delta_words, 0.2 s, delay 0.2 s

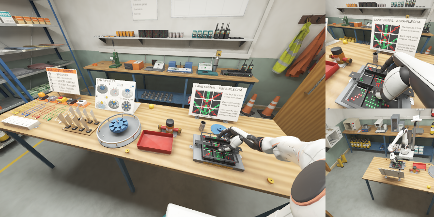R 347 564 409, -52 84 15, 22 -4 97, 36, tips 21 28 177, 21 107 178, 9 64 89, -15 61 80, -31 60 72. Base. Camera 656, 0 59 81, 100 0 0

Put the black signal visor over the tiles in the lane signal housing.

R down 6 close 15t502519497i503481497m500500500r500500500l501500500 B500500500
